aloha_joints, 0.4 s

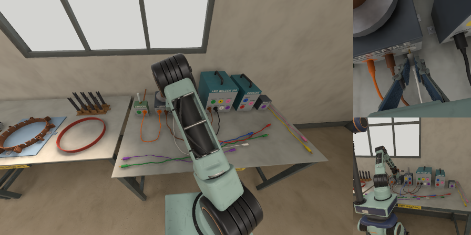R joints -27 49 -21 94 30 17 -10, 671 109 839, 42 0 -91, -1 -100 0, 14. Torso joints 344. Base. Head -4 46. Camera 0 129 1482, 69 -5 -72, -7 -100 0
[-0.465, 0.850, -0.361, 1.633, 0.521, 0.304, -0.182, 0.10, 0.344, 0.000, 0.000, 0.000, -0.071, 0.802]

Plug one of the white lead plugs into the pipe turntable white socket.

[-0.451, 0.875, -0.356, 1.589, 0.521, 0.290, -0.184, 0.00, 0.344, 0.000, 0.000, 0.000, -0.068, 0.801]
